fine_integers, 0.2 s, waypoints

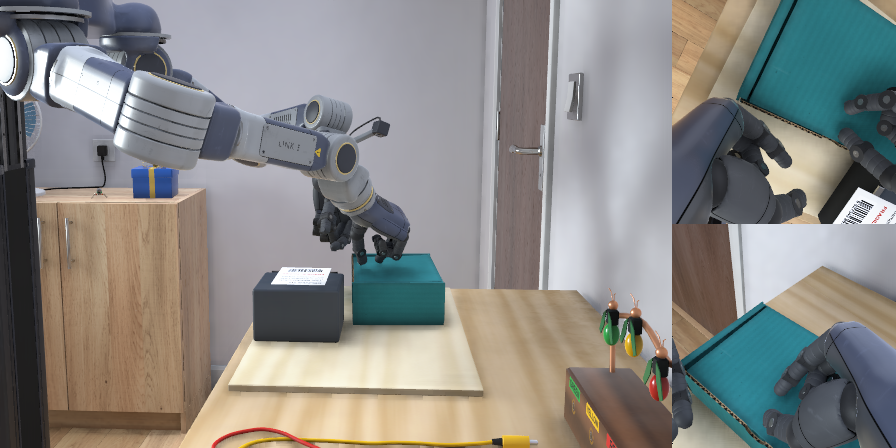R 519 -12 92, -19 46 -87, 93 37 0, 5, tips 15 32 124, 16 61 125, 6 44 74, -10 40 66, -22 39 59. L 450 32 116, -20 -85 -49, -36 -39 84, 11, tips 15 -29 124, 15 -65 125, 7 -44 74, -9 -40 66, -21 -39 59. Base. Camera 524 -1268 347, -5 99 -16, 100 5 0
51862,-1183,9169,-14986,-22218,-4000,531,1489,3209,12431,1568,6092,12520,647,4388,7439,-973,4014,6581,-2157,3919,5946,45048,3214,11644,20133,-5128,157,1091,1472,-2866,12442,1516,-6517,12513,654,-4396,7392,-944,-4012,6568,-2128,-3907,5926,0,0,0

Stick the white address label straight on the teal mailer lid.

51878,-1196,9905,-14989,-22214,-4005,532,1466,3208,12434,1552,6136,12529,643,4385,7433,-975,4023,6580,-2122,3851,5949,44358,2183,11236,19437,-3594,-31,1088,1483,-2853,12445,1445,-6511,12511,644,-4394,7382,-945,-4013,6572,-2086,-3911,5907,1,-12,-1
